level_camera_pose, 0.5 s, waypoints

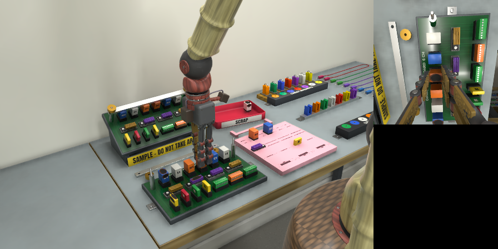R 10 526 815, 1 100 0, 50 0 -86, 26. Base. Camera 589, -3 46 89, 100 6 0
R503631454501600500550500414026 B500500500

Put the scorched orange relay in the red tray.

R505618459501600500550500414016
